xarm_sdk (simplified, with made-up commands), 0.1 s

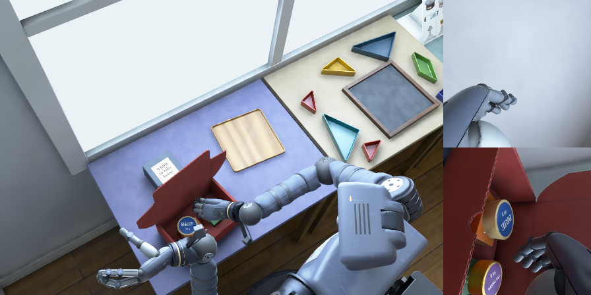R 509 62 90, 56 -32 -76, 49 87 0, 64, tips 15 7 124, 21 86 125, 3 86 125, -13 86 122, -27 90 109. L 438 431 546, 86 48 17, 51 -83 -22, 96, tips 15 12 123, 21 -106 124, 4 -106 125, -13 -107 122, -28 -104 102. Base. Camera 63 472 1603, 34 -35 -87, -68 -74 3
right.set_servo_cartesian([509.0, 61.7, 90.1, 179.8, 40.2, 150.4])
right.set_gripper_position(568)
right.move_thumb(14.9, 7.0, 124.1)
right.move_index(21.2, 85.9, 125.3)
right.move_middle(3.4, 86.3, 125.5)
right.move_ring(-12.6, 86.5, 121.7)
right.move_little(-27.3, 90.4, 108.8)
left.set_servo_cartesian([438.0, 430.7, 546.1, -52.9, -73.9, -96.9])
left.set_gripper_position(850)
left.move_thumb(15.0, 12.0, 123.1)
left.move_index(21.1, -105.7, 124.2)
left.move_middle(3.9, -106.2, 125.3)
left.move_ring(-12.6, -106.9, 121.5)
left.move_little(-28.2, -104.4, 102.2)
base.move(0.0, 0.0, 0.0)

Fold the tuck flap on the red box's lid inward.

right.set_servo_cartesian([509.0, 62.0, 90.5, 179.8, 40.2, 150.4])
right.set_gripper_position(571)
right.move_thumb(15.1, 6.4, 124.0)
right.move_index(21.2, 86.1, 125.3)
right.move_middle(3.5, 86.5, 125.5)
right.move_ring(-12.5, 86.7, 121.7)
right.move_little(-27.2, 88.3, 109.7)
left.set_servo_cartesian([438.1, 430.6, 546.1, -52.9, -73.9, -96.9])
base.move(0.1, 0.0, 0.0)
